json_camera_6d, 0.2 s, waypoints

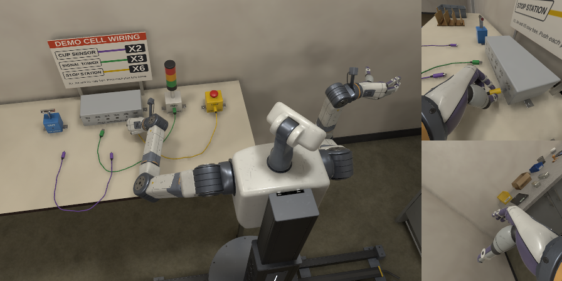R 645 -248 1592, 51 -61 61, 86 40 -32, 96, tips 15 -12 123, 21 106 124, 4 106 125, -13 107 122, -28 104 102. L -357 -90 2030, -11 -8 99, 99 -12 10, 1, tips 14 -36 124, 16 -59 125, 6 -44 69, -10 -40 61, -21 -39 55. Base. Camera 1647, 1 -58 -81
{"right": {"position": [0.645, -0.248, 1.592], "rotation": [0.053, -0.686, -0.725, 0.858, 0.403, -0.318], "gripper": 0.096, "thumb": [0.015, -0.012, 0.123], "index": [0.021, 0.106, 0.124], "middle": [0.004, 0.106, 0.125], "ring": [-0.013, 0.107, 0.122], "little": [-0.028, 0.104, 0.102]}, "left": {"position": [-0.357, -0.090, 2.030], "rotation": [-0.107, -0.990, -0.089, 0.988, -0.116, 0.098], "gripper": 0.001, "thumb": [0.014, -0.036, 0.124], "index": [0.016, -0.059, 0.125], "middle": [0.006, -0.044, 0.069], "ring": [-0.010, -0.040, 0.061], "little": [-0.021, -0.039, 0.055]}, "base": [0.000, 0.000, 0.000]}

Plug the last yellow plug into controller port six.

{"right": {"position": [0.645, -0.248, 1.593], "rotation": [0.053, -0.687, -0.725, 0.858, 0.402, -0.319], "gripper": 0.096, "thumb": [0.015, -0.012, 0.123], "index": [0.021, 0.106, 0.124], "middle": [0.004, 0.106, 0.125], "ring": [-0.013, 0.107, 0.122], "little": [-0.028, 0.104, 0.102]}, "left": {"position": [-0.358, -0.101, 2.039], "rotation": [-0.103, -0.991, -0.090, 0.989, -0.111, 0.094], "gripper": 0.000, "thumb": [0.019, -0.066, 0.109], "index": [0.022, -0.029, 0.109], "middle": [0.006, -0.044, 0.067], "ring": [-0.010, -0.040, 0.058], "little": [-0.021, -0.039, 0.053]}, "base": [0.000, 0.000, -0.001]}
